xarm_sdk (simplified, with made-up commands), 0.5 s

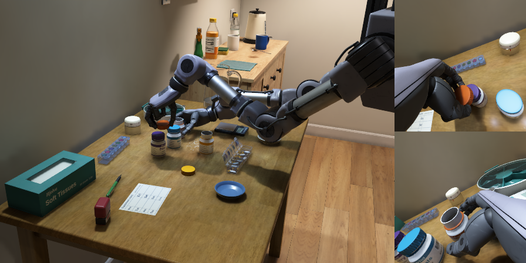R 712 120 36, 10 90 -42, 99 -11 0, 67, tips 14 6 124, 24 87 126, 5 89 125, -11 41 61, -27 39 55. L 654 277 122, -3 -6 -100, -77 -64 6, 38, tips 15 -19 124, 23 -72 125, 5 -71 125, -12 -43 56, -28 -40 51. Base. Camera -178 1282 640, 52 -76 -39, -82 -58 3
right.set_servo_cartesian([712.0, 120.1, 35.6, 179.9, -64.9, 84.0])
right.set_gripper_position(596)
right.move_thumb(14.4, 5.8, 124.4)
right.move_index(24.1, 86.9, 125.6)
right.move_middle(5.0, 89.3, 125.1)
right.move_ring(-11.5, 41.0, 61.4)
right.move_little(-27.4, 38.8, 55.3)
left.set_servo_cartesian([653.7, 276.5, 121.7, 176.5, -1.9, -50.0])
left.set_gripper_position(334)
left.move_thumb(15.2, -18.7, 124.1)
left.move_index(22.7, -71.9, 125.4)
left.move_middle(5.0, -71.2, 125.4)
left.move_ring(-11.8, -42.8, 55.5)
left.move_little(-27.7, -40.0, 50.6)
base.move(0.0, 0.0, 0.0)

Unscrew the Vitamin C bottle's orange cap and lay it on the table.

right.set_servo_cartesian([706.2, 69.1, 93.6, 180.0, -64.9, 83.9])
right.set_gripper_position(616)
right.move_thumb(14.5, 4.9, 124.4)
right.move_index(24.2, 87.9, 125.5)
right.move_middle(5.0, 88.9, 125.1)
right.move_ring(-11.5, 40.0, 65.4)
right.move_little(-27.4, 37.8, 59.3)
left.set_servo_cartesian([606.0, 342.9, 57.3, 179.8, 0.2, -59.9])
left.set_gripper_position(197)
left.move_thumb(17.1, -38.8, 120.1)
left.move_index(21.7, -60.8, 123.5)
left.move_middle(5.0, -63.2, 122.4)
left.move_ring(-11.6, -42.4, 55.8)
left.move_little(-27.5, -40.1, 50.5)
